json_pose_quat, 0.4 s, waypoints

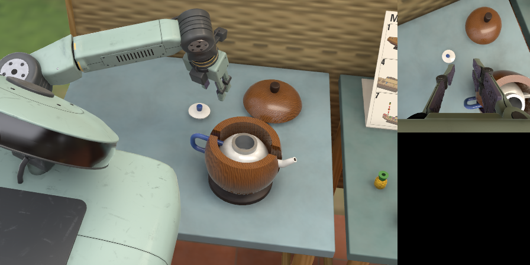R 728 -167 172, 37 -14 -92, -34 -94 0, 39. Base. Camera -326 -285 1147, 67 10 -73, 17 -99 3
{"arm": {"position": [0.728, -0.167, 0.172], "rotation": [0.036, 0.964, -0.170, 0.201], "gripper": 0.039}, "base": [0.000, 0.000, 0.000]}

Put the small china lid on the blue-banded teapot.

{"arm": {"position": [0.795, -0.123, 0.079], "rotation": [0.024, 0.970, -0.104, 0.220]}}
